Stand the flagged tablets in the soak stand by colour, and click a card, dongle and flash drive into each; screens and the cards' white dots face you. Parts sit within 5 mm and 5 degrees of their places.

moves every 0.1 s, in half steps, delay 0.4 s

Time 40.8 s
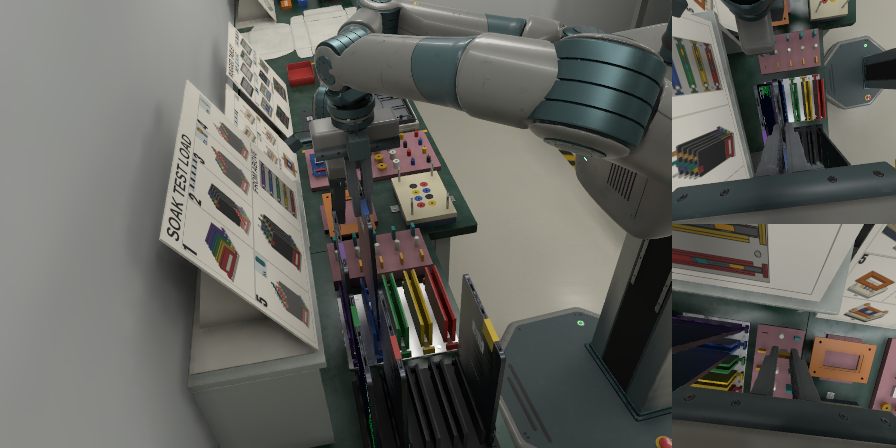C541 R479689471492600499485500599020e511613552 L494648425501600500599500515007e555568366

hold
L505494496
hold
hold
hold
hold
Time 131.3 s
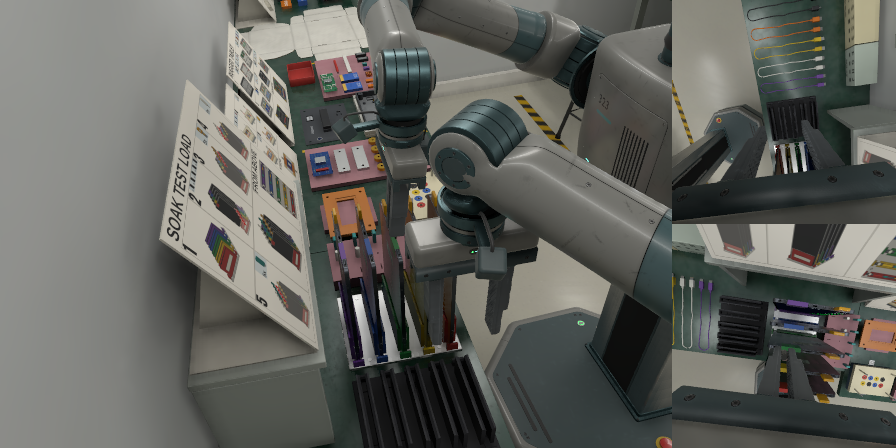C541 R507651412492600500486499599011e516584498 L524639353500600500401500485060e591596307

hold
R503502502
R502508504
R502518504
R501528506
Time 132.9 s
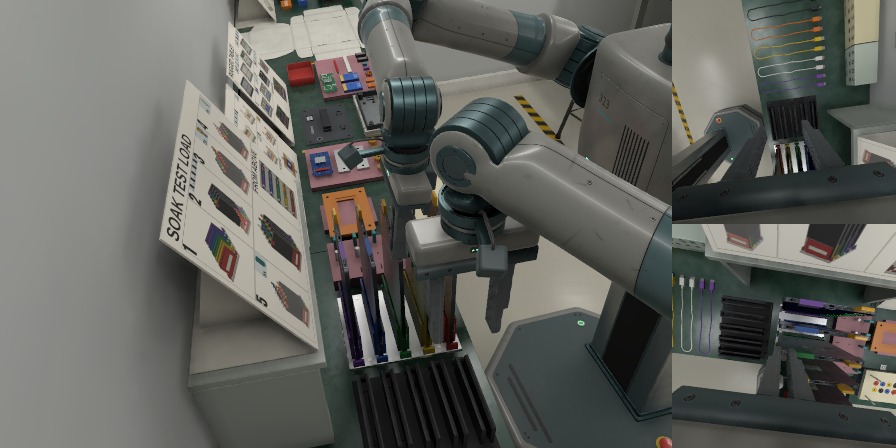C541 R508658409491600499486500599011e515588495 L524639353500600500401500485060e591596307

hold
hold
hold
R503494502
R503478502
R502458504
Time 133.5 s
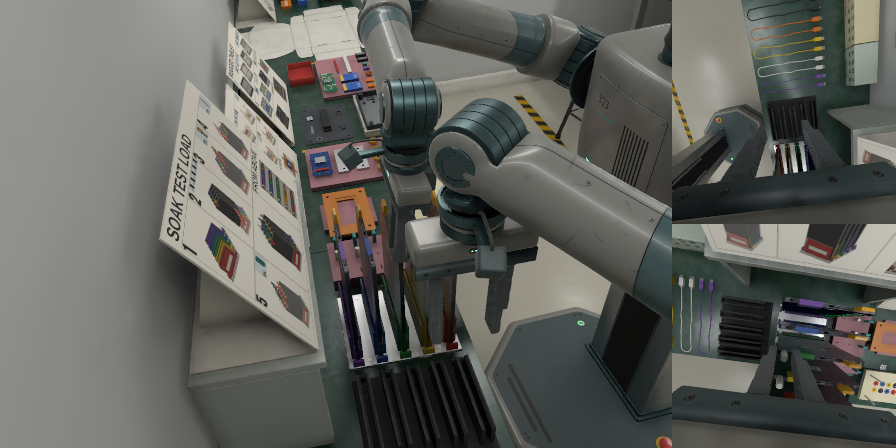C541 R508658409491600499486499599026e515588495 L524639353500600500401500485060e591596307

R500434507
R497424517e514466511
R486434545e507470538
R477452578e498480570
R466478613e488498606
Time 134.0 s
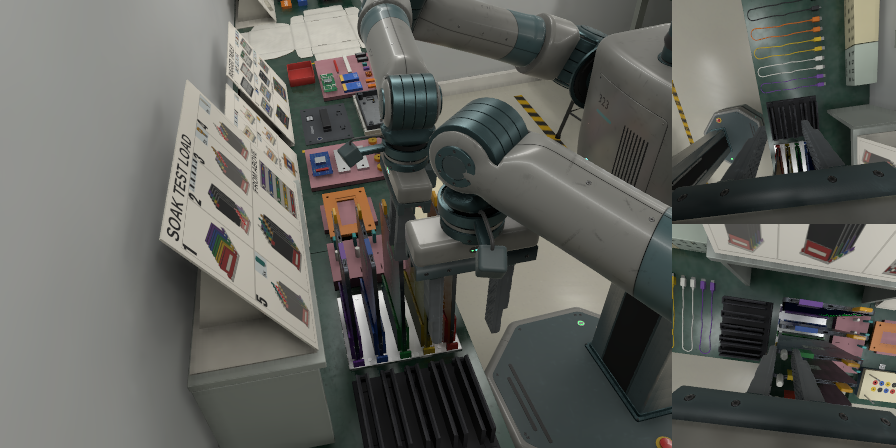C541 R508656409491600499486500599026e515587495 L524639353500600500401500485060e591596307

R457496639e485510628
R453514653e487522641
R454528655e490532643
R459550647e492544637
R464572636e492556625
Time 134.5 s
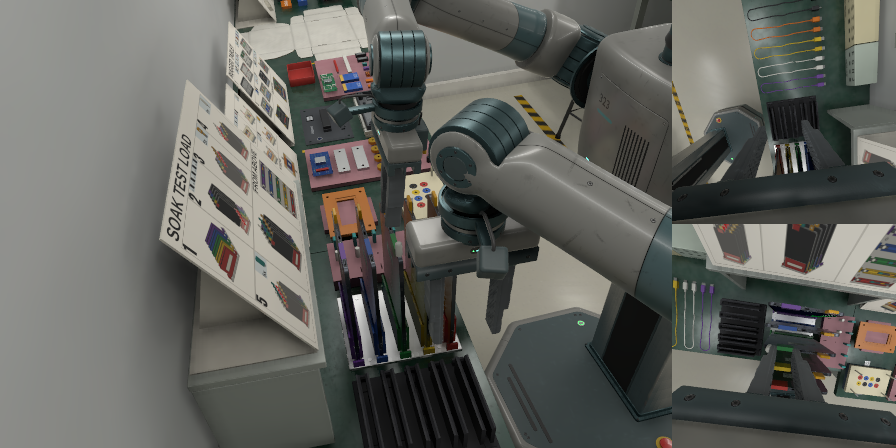C541 R505645419491600499486500599026e516581505 L524639353500600500401500485060e591596307

R469600617e490568605
R473622599e490576591
R477638582e489582574
R480644570e489584559
R483650560e488590549
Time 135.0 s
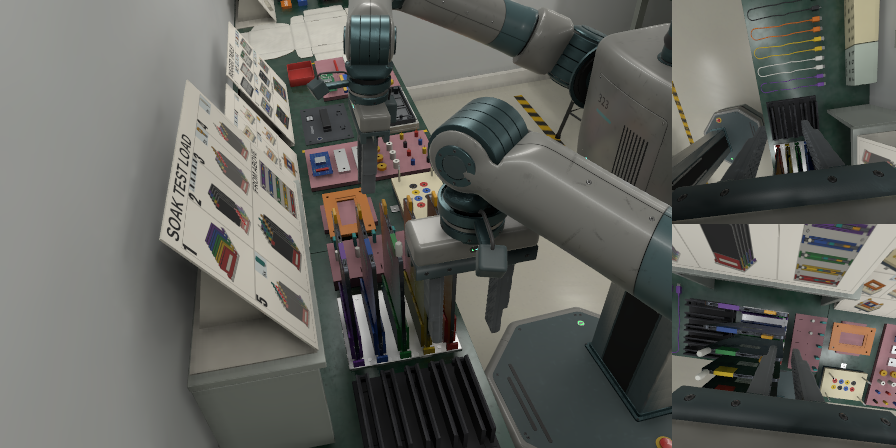C541 R495652448491600498486500599026e514587533 L524639353500600500401500485060e591596307

R484652551e488588537
R487652539e488586526
R487646528e488582511
R492622516
R495590508
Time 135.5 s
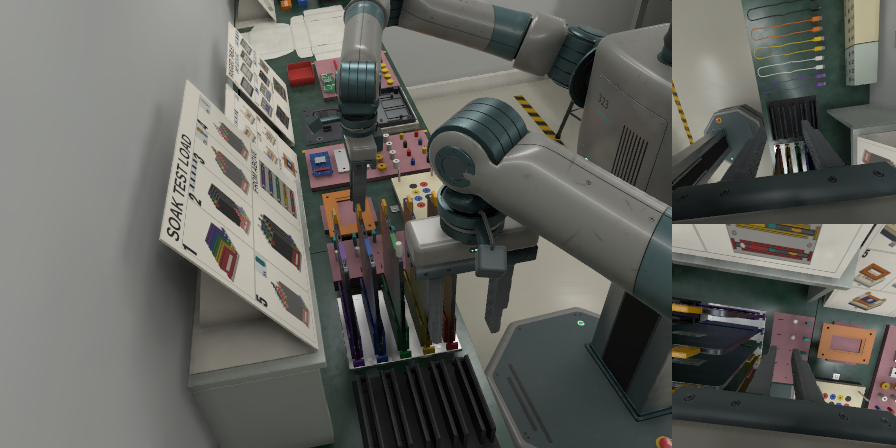C541 R490678465491600499486500599026e512603549 L524639353500600500401500485060e591596307

R498552503
hold
hold
hold
hold
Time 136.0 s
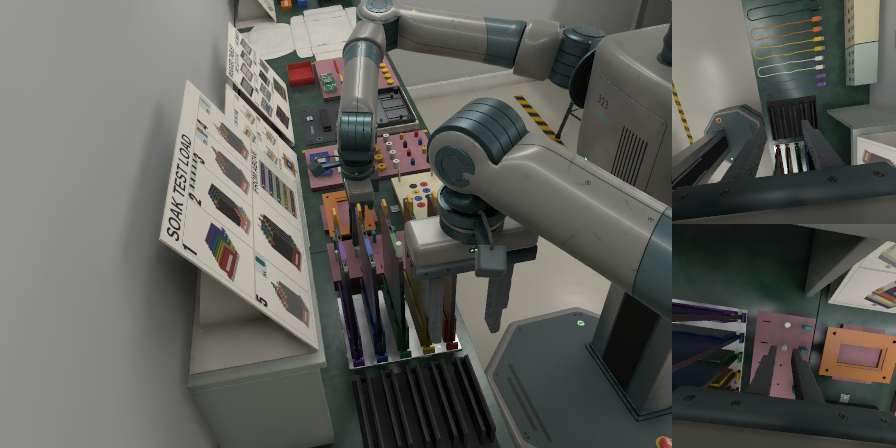C541 R488705470492600499486500599026e510618552 L524639353500600500401500485060e591596307

R501516503
R502534501
R502546501
R502544501
R502530501
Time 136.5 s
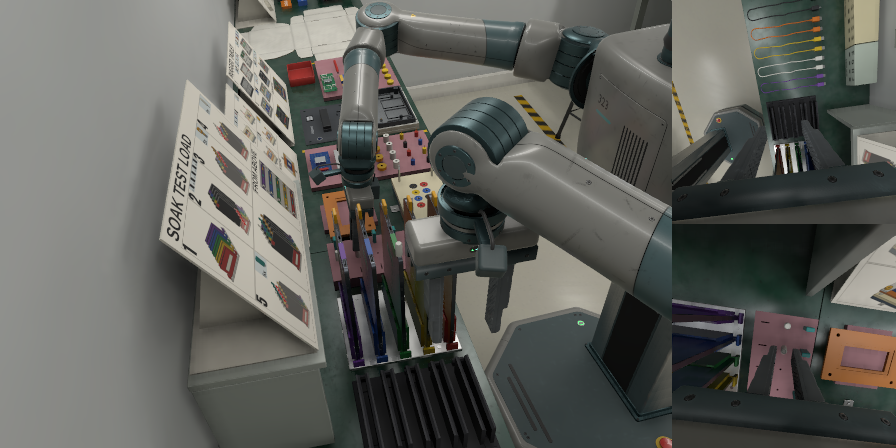C541 R487709470491600499486500599026e510620552 L524639353500600500401500485060e591596307

hold
hold
hold
R502498501500500500474
hold
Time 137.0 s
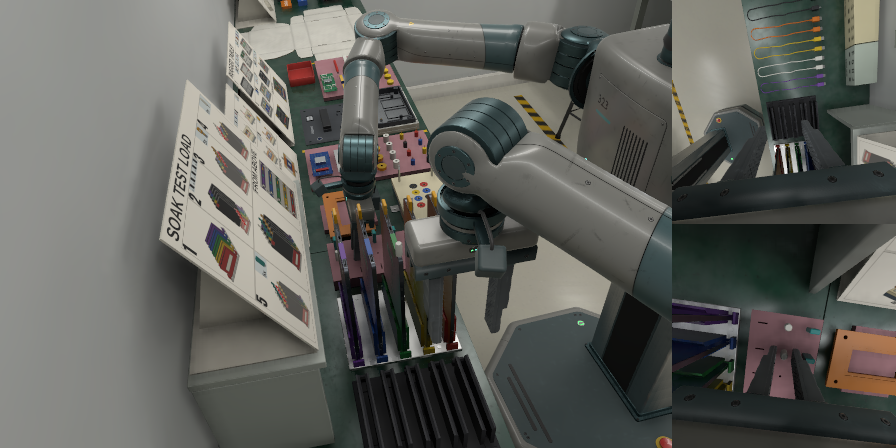C541 R487716470491600499486500599026e509625551 L524639353500600500401500485060e591596307

hold
hold
hold
hold
R501480503
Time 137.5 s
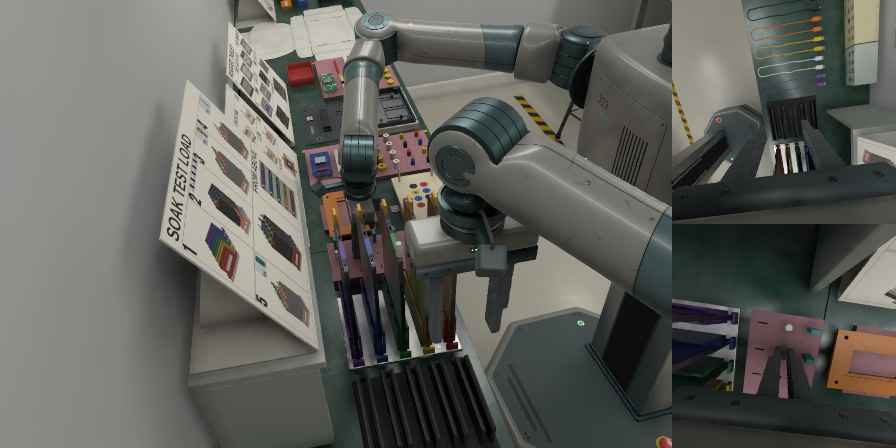C541 R487717470491600499486500599011e509625551 L524639353500600500401500485060e591596307

R501456503
R502414501e507448507
R501378498e510430506
R503350488e510416495
R505338477e510414485
R507336462e509410468
R509336449
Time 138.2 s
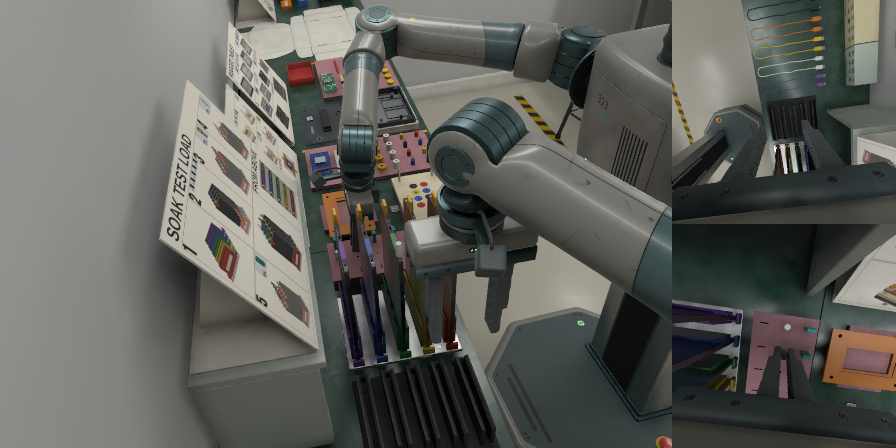C541 R487709470491600499486500599011e510622552 L524639353500600500401500485060e591596307

R511338438
R514340433
R516344425e510418424
R517350416e512420413
R519372399e511428396
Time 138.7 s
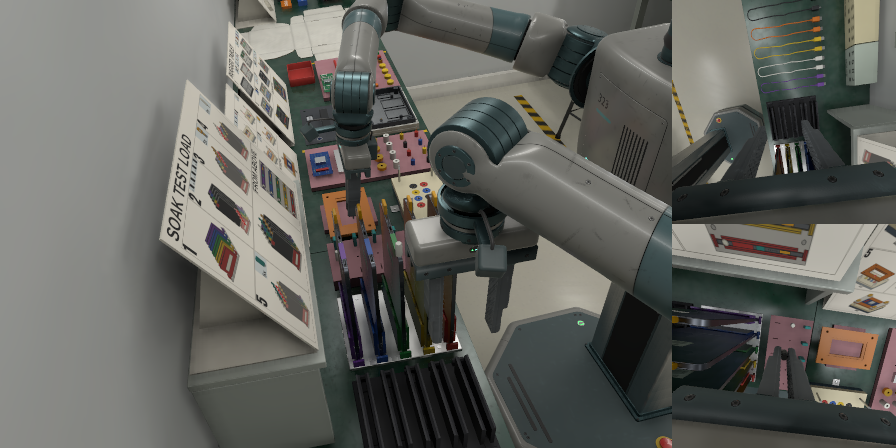C541 R488677464491600499486500599011e512604548 L524639353500600500401500485060e591596307

R521400381e509444378
R524446361e505468361
R527486349e501490352
R527524345e501510349
R527542349e502524355
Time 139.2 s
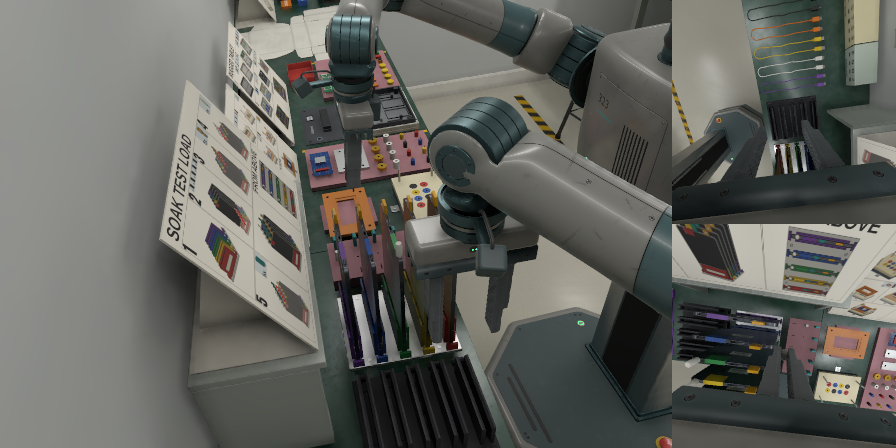C541 R490648447492600499486500599011e514588533 L524639353500600500401500485060e591596307

R524546376e505528380
R517538409
R510524447
hold
hold
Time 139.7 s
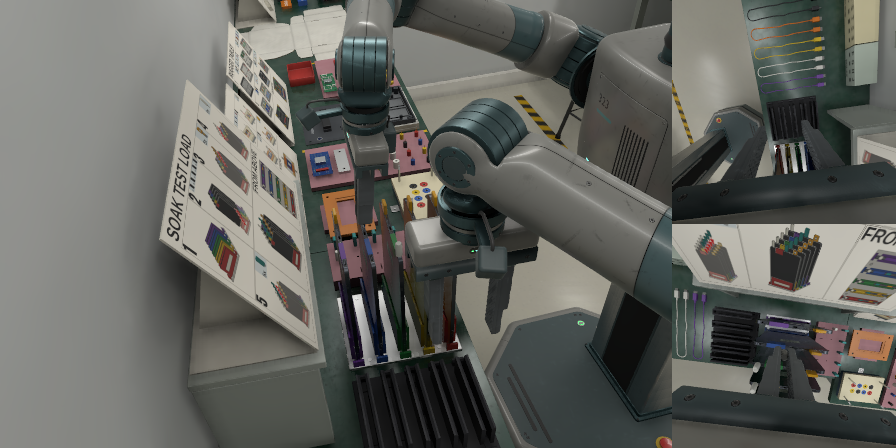C541 R495648417492600500486499599011e515585504 L524639353500600500401500485060e591596307

hold
hold
hold
R503502502
R503508502
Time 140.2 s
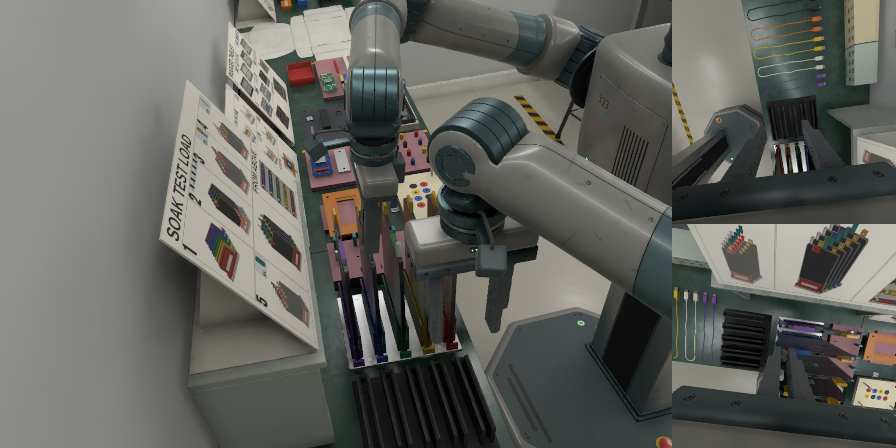C541 R496652408491600499486499599011e515588493 L524639353500600500401500485060e591596307

R503518502
R501528503
R501534503
R501534503
R502530501
hold
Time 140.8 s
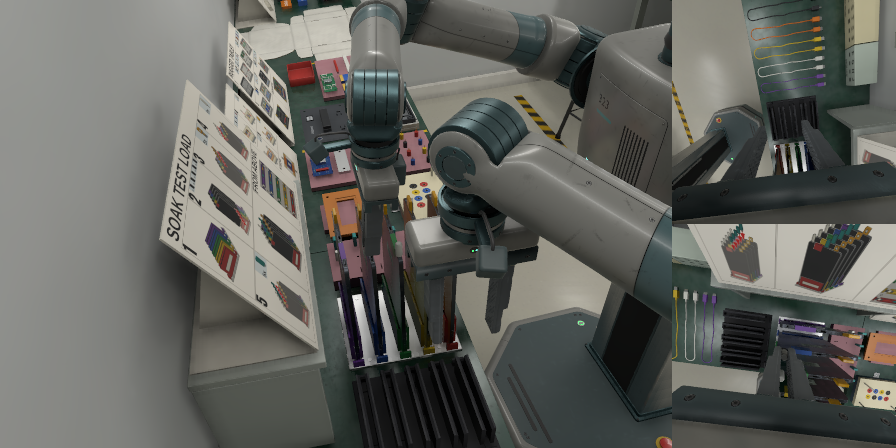C541 R497653407491600499486499599011e515588492 L524639353500600500401500485060e591596307

hold
hold
hold
R502506504
R502502504498500499515
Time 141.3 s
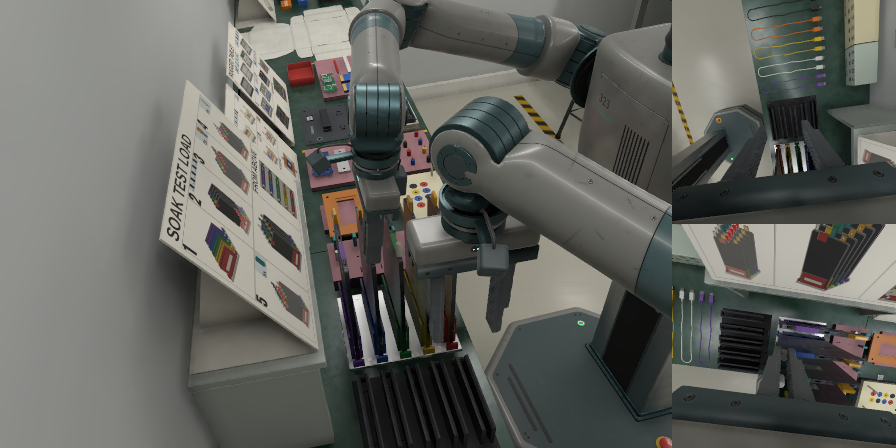C541 R497658407491600499486500599011e514591493 L524639353500600500401500485060e591596307

R501500503
hold
hold
R505490503
R505474503
R502452504
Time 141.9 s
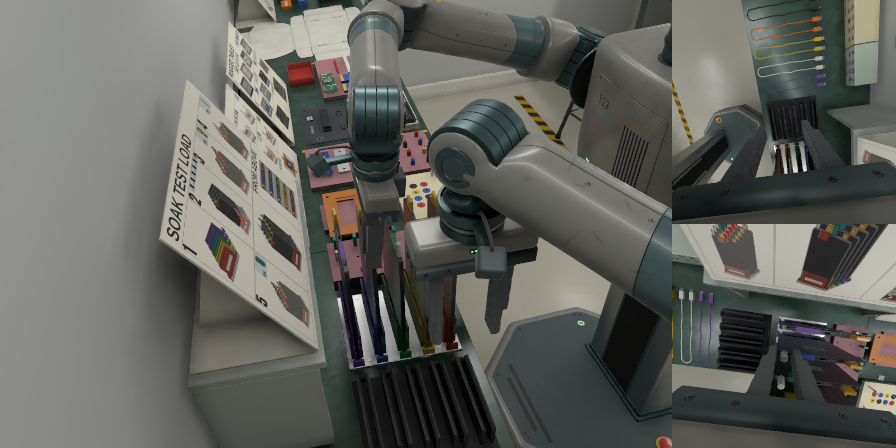C541 R496659407491600499486500599026e514591493 L524639353500600500401500485060e591596307

R498430511e515466498
R492420523
R478434564
R467458609
R455488647e482502630
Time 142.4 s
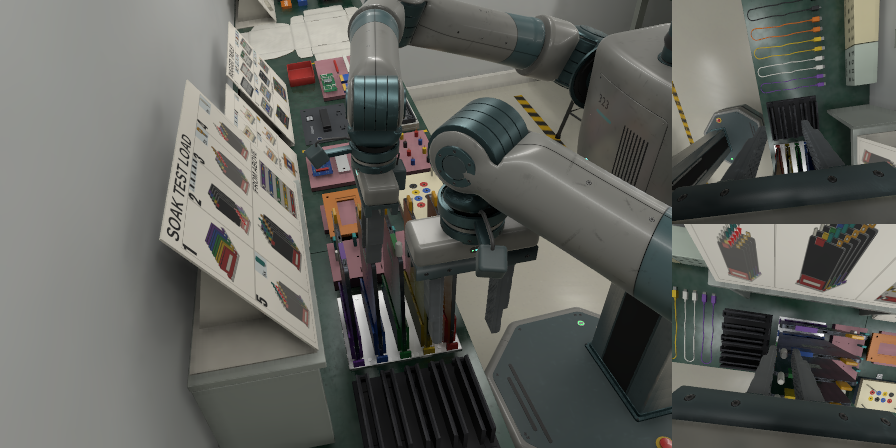C541 R497654408491600499486500599026e514590493 L524639353500600500401500485060e591596307

R449508667e483512647
R449530671e487526652
R454552667e490540647
R461584648e491556631
R469612627
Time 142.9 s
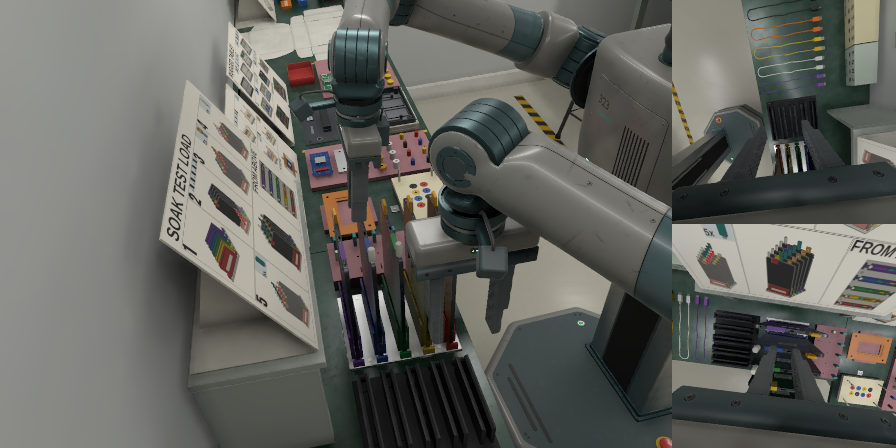C541 R491645424491600498486501599026e515585506 L524639353500600500401500485060e591596307

R476638605
R481652587
R483662572e489588559
R485664561
R485666547
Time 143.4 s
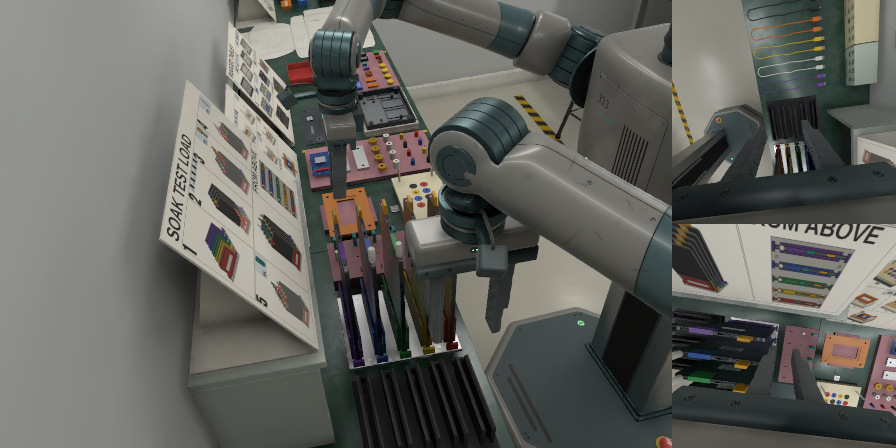C541 R482659454491600498486501599026e513592535 L524639353500600500401500485060e591596307

R484662533
R486636519
R489602510e490558494
R493560503
hold
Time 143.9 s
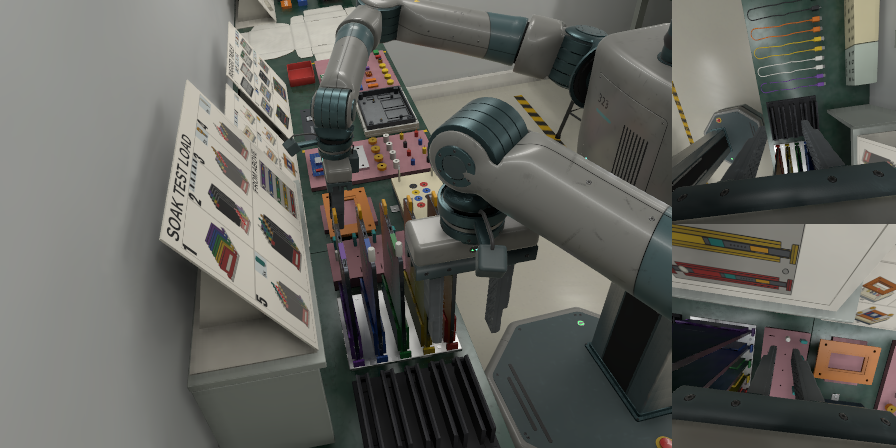C541 R478688466492600498486500599026e510610548 L524639353500600500401500485060e591596307

hold
hold
hold
R502516501
R502534501
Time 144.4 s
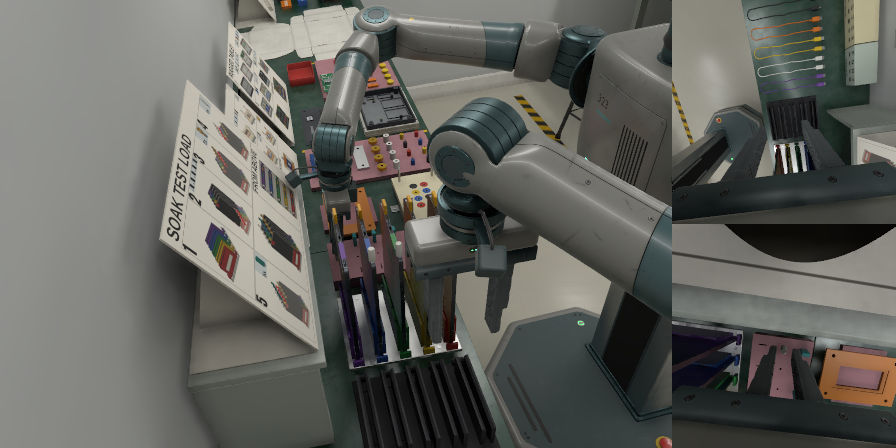C541 R476708468492600499486500599026e509621548 L524639353500600500401500485060e591596307

R502544501
R501544503
R501530503
hold
hold
hold
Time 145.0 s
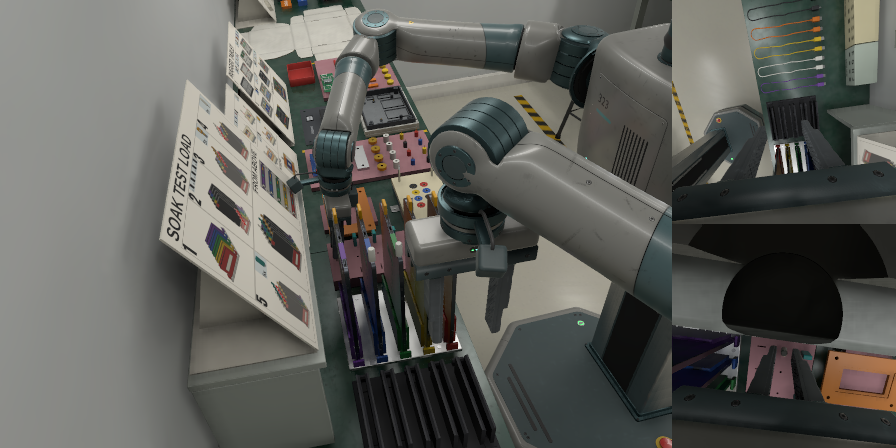C541 R476713468492600499486500599026e508624547 L524639353500600500401500485060e591596307

R502498501500500500474
hold
hold
hold
hold
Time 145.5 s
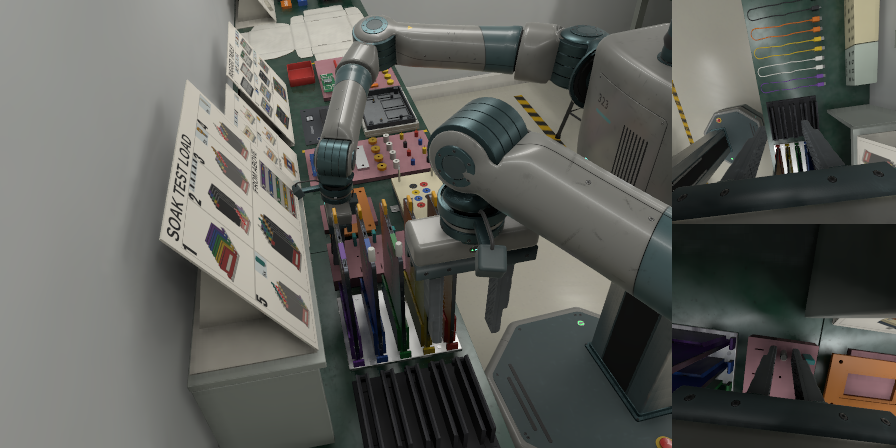C541 R476717469491600499486500599026e508626547 L524639353500600500401500485060e591596307

hold
R502480501
R502456501
R504414500e505452503
R506378499e508434503
R508350491e509420494
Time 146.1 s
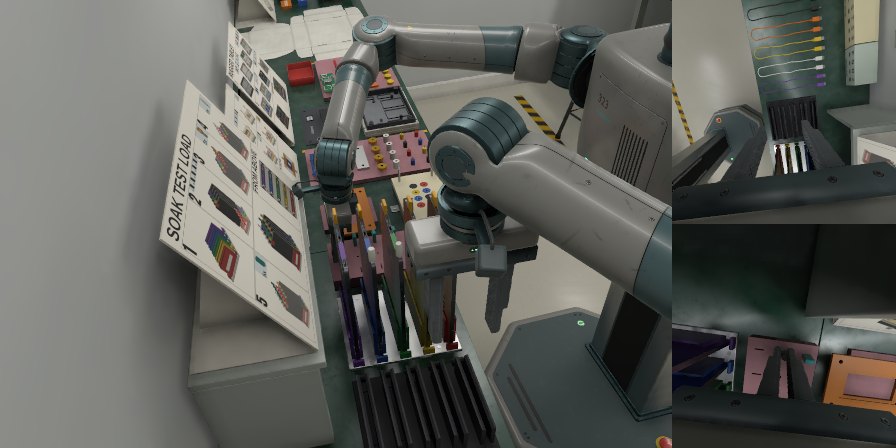C541 R476717469492600499486500599011e508626547 L524639353500600500401500485060e591596307

R511338479e509414482
R512336463e507416467
R513336449e506414449
R512338439e506416438
R512340432e508416427
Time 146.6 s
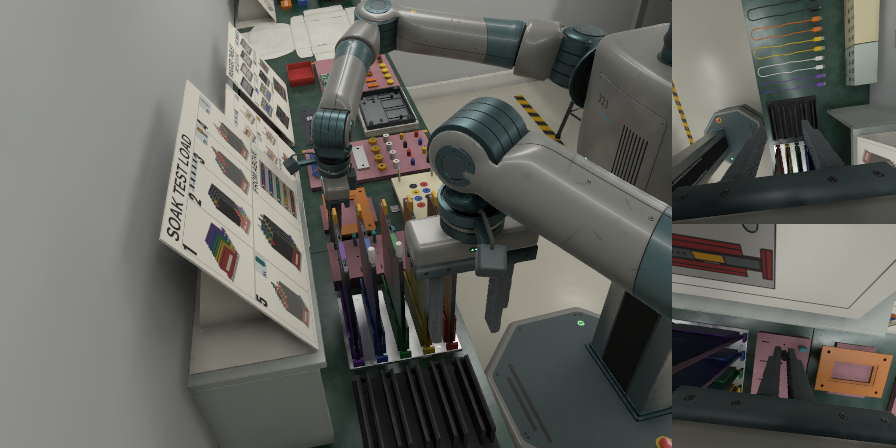C541 R476697468491600498486500599011e509616548 L524639353500600500401500485060e591596307

R512342425e509422418
R515350417e512424406
R516372399
R521400381
R522446360
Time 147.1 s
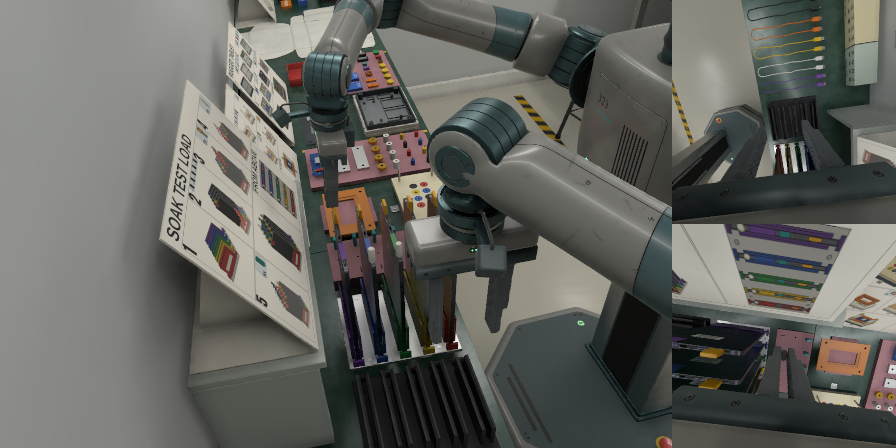C541 R478665457492600499486500599011e511599540 L524639353500600500401500485060e591596307

R523486347e506492348
R524524342e506512345
R524542350e508524352
R521546376e509530378
R515538408
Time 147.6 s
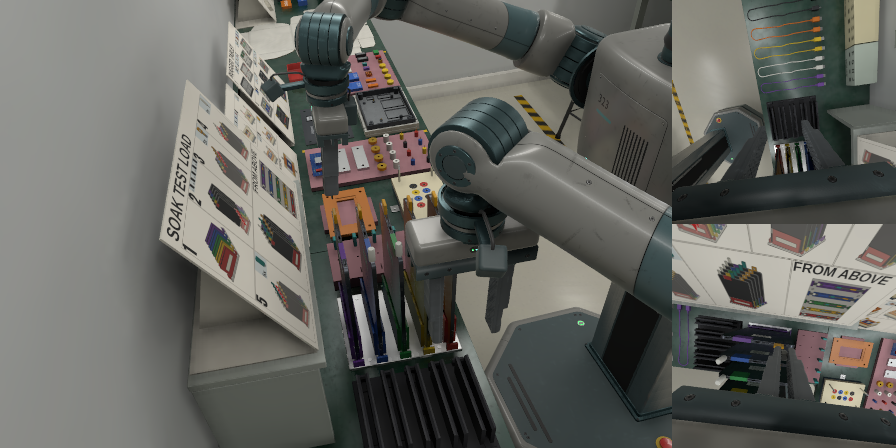C541 R481644434492600499486500599011e513587518 L524639353500600500401500485060e591596307

R510524447
hold
hold
hold
hold
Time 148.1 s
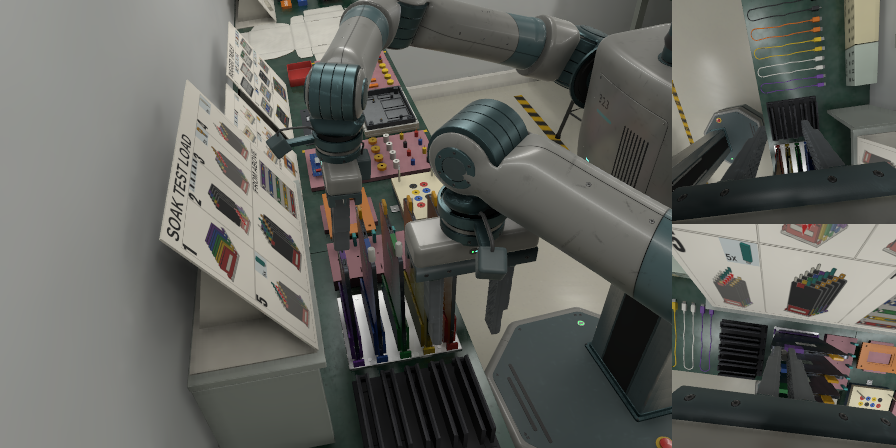C541 R485651408492600499486499599011e515589491 L524639353500600500401500485060e591596307

R502498501
hold
R502502504
R502508504
R502518504
R502526504
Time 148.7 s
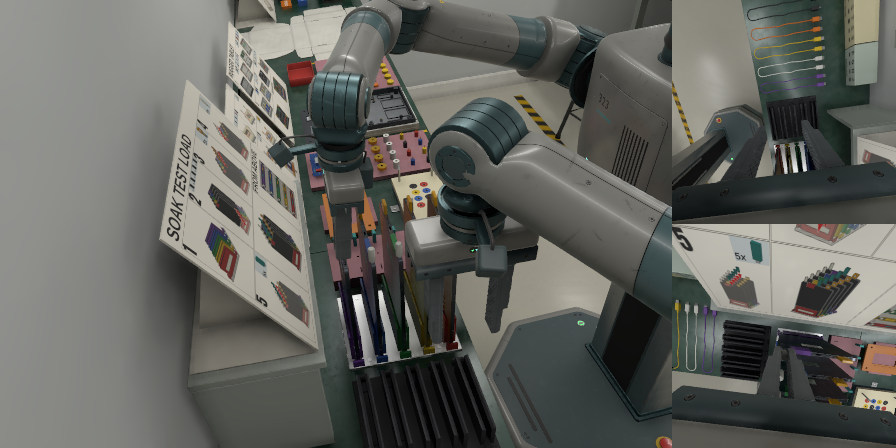C541 R485652406492600499486500599011e515591489 L524639353500600500401500485060e591596307

R502534504
R502534504
R503530502
hold
hold
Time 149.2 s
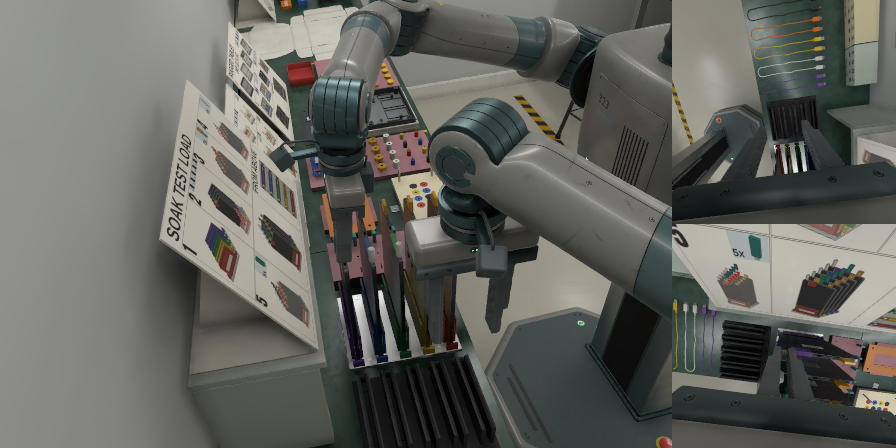C541 R485655406491600499486500599011e514592489 L524639353500600500401500485060e591596307

hold
hold
R502506501
R502502501500498500515
R502500501
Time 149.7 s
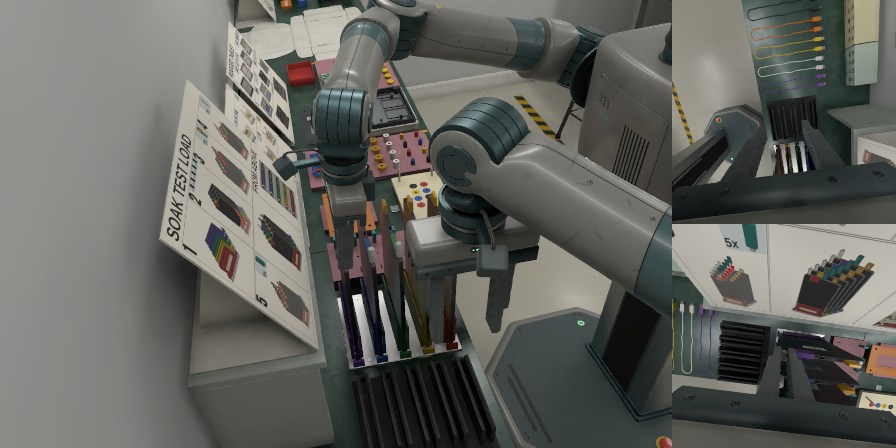C541 R485658406491600499486500599011e513594489 L524639353500600500401500485060e591596307

hold
R502494504500500500500
R502490504
R502470504
R501444506
R501422517e515462502
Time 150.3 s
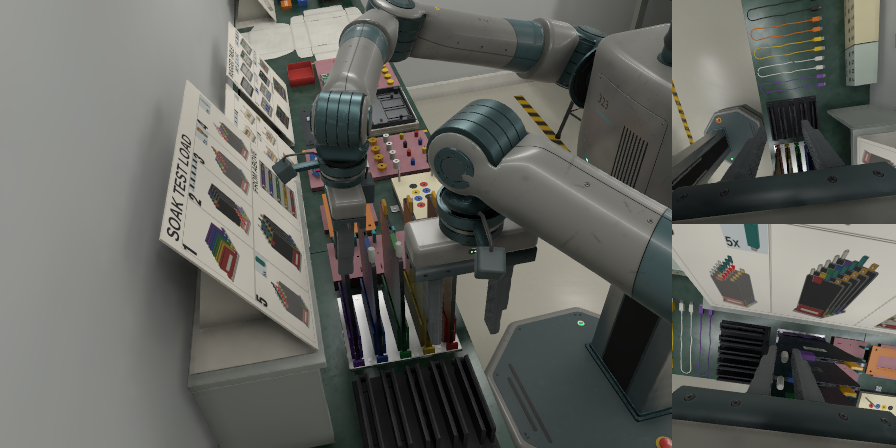C541 R485659406491600499485500599026e513594489 L524639353500600500401500485060e591596307

R501416536
R495436579
R491464622500500500504
R486494657e482496649
R484516675e483508662
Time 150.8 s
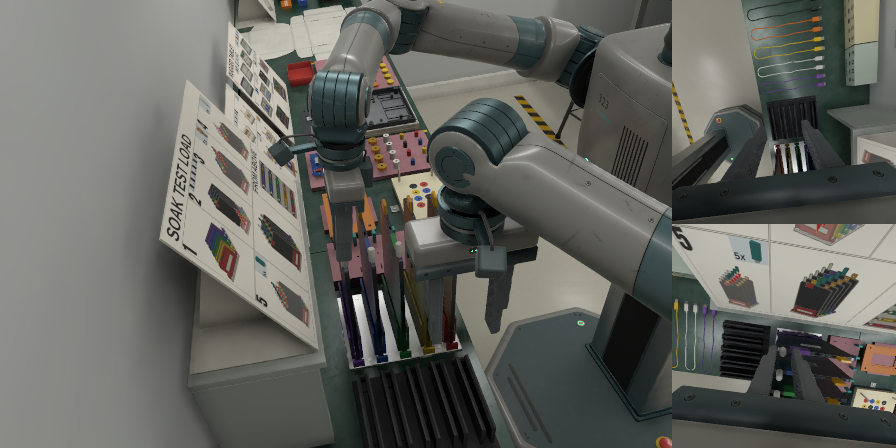C541 R485650407491600499485500599026e515591489 L524639353500600500401500485060e591596307

R483540676e488522665
R486562668e491540657
R486592650e492556639
R487616629e494566619
R487638610
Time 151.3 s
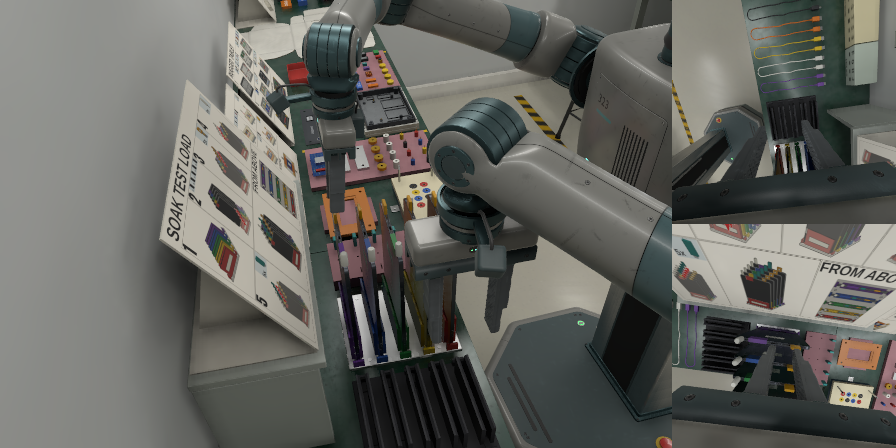C541 R482646432491600498485500599030e513586511 L524639354500600500401500485060e591596307

R488648594
R490656583
R490658576e495590561
R489658574e498590556
R486652571e500582545
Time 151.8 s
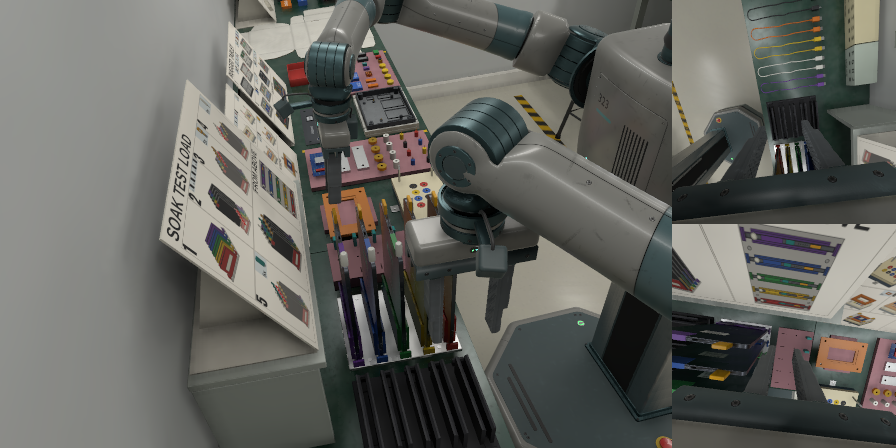C541 R479666459491600499485500599030e512596540 L524639353500600500401500485060e591596307

R484626559
R487594544
R491554525
hold
R500508504
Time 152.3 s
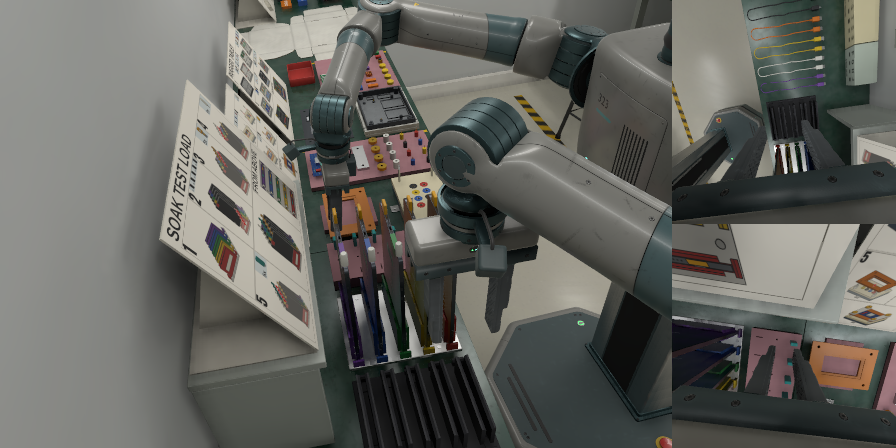C541 R476698474492600499485500599030e511614553 L524639353500600500401500485060e591596307

hold
hold
hold
R502518501
R502536501
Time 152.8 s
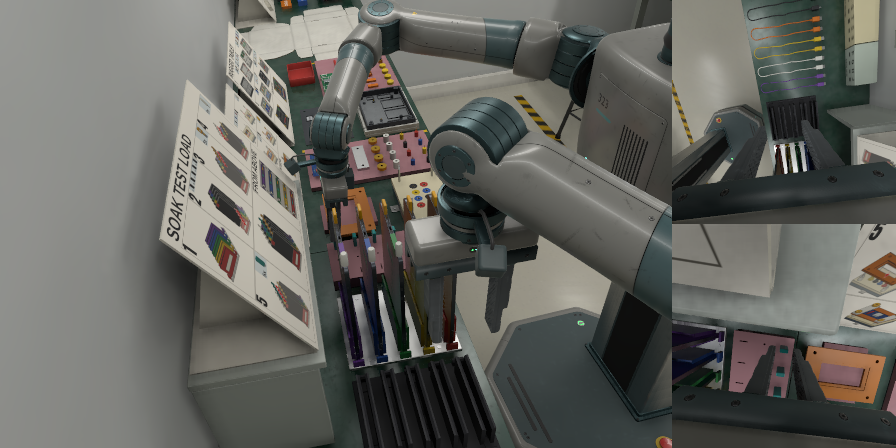C541 R475707478491600499485500599030e512621556 L524639353500600500401500485060e591596307

R502548501
R500546500
R502534501
hold
hold
hold
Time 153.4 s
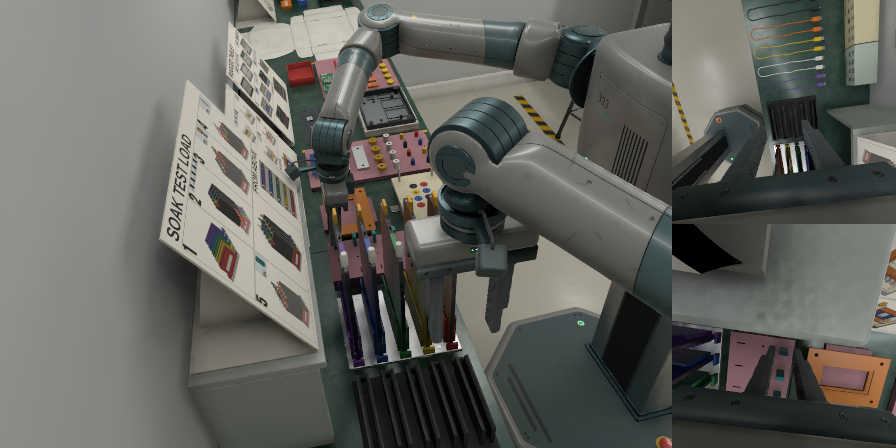C541 R474712478491600499485500599030e511623556 L524639353500600500401500485060e591596307

hold
R502498501500500500470
hold
hold
hold
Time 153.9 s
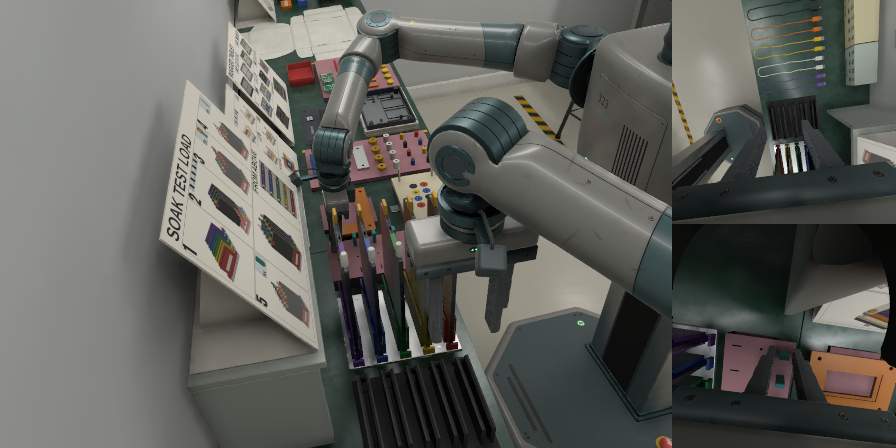C541 R474716478491600499485500599030e511626555 L524639353500600500401500485060e591596307

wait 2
R502480501
R502456501
R505414496e504452500
R511378486e507432497
R514352466e502420478
R517344447e500416460
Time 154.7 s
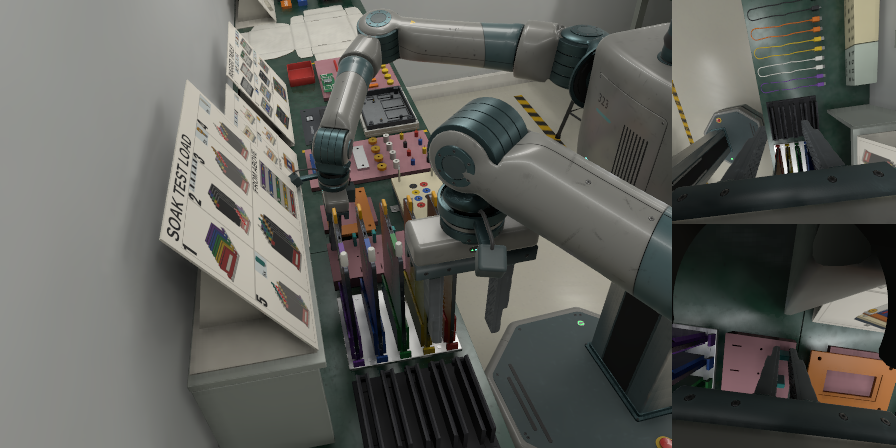C541 R474716478491600499485500599015e511626555 L524639353500600500401500485060e591596307

R519342429
R516344418
R515344413
R515344408e500420410
R516346404e505418402
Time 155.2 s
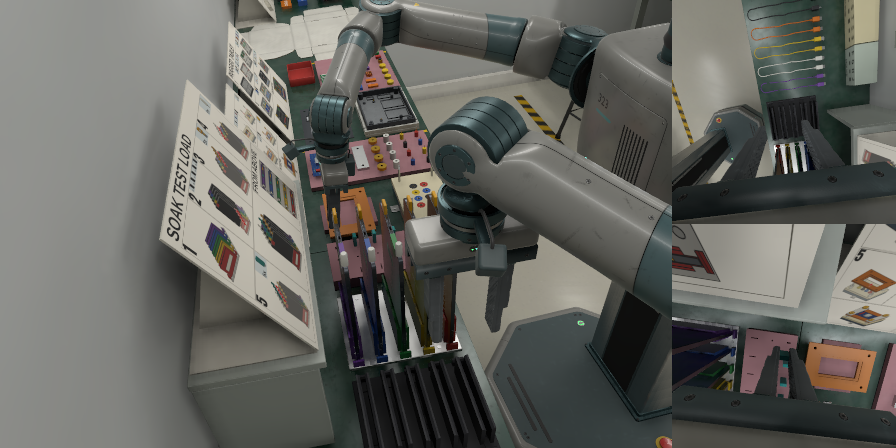C541 R476693474491600499485500599015e512613554 L524639354500600500401500485060e591596307

R516352396e509420392
R517370383e510432379
R520398371e509448366
R520450366e505474364
R519500372e501500375
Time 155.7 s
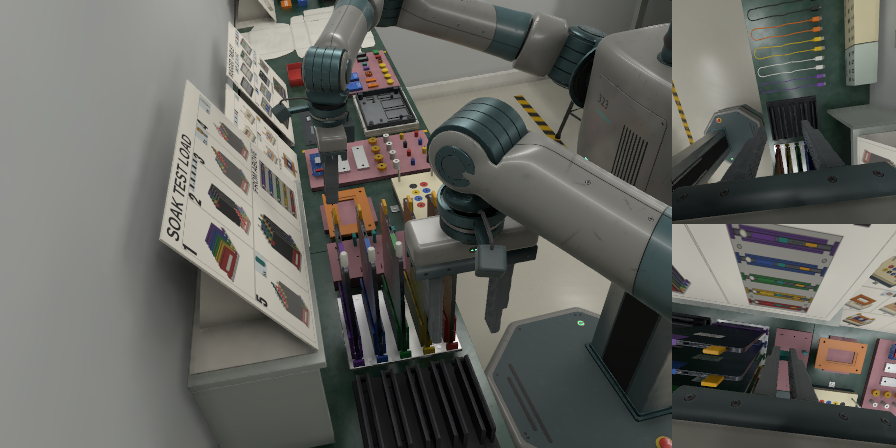C541 R478663457492600499485500599015e512596538 L524639353500600500401500485060e591596307

R515540401
R509558433
R507548467
hold
hold
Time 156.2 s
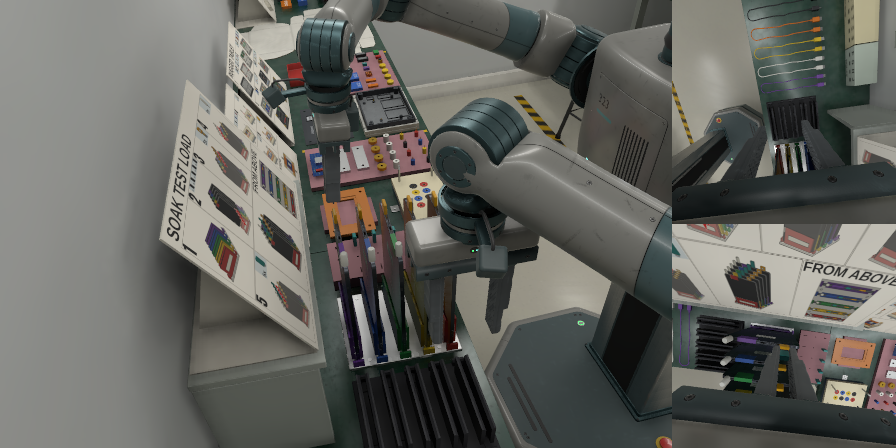C541 R482646432492600500485499599015e513587513 L524639353500600500401500485060e591596307

hold
hold
hold
hold
R501498503
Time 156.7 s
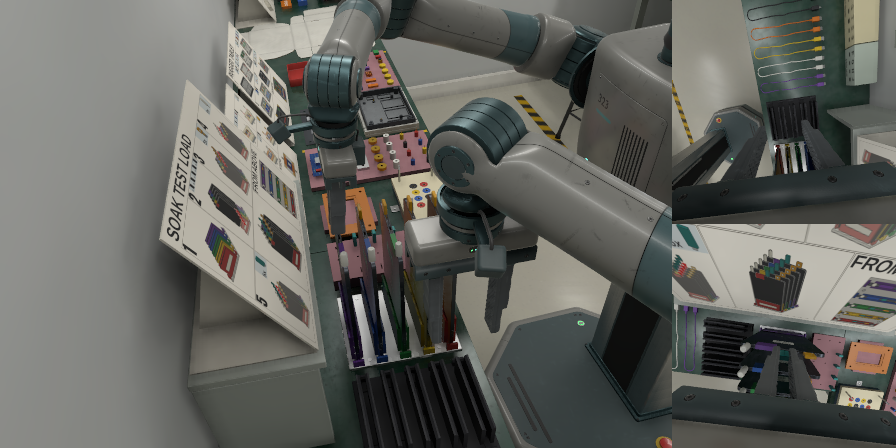C541 R483654423491600499485500599015e512591506 L524639353500600500401500485060e591596307

R502500501
R503504502
R503510502
R503516502
R502522504
R502524504
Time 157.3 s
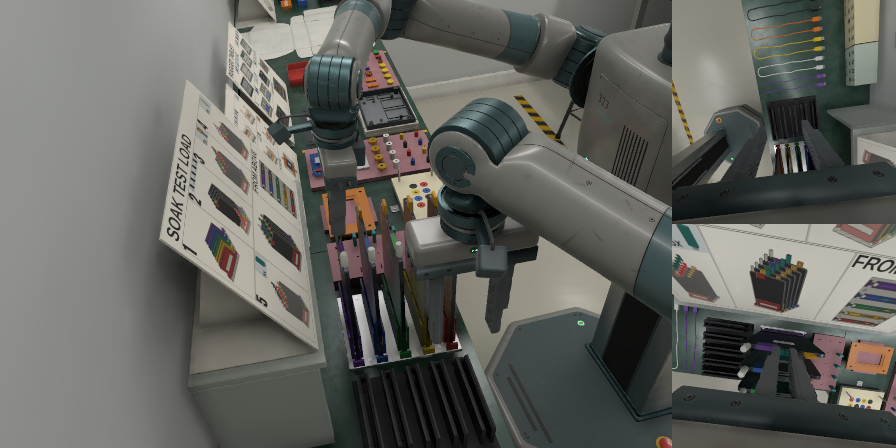C541 R483654423492600499485500599015e512591505 L524639353500600500401500485060e591596307

R502524504
hold
hold
hold
R501514503
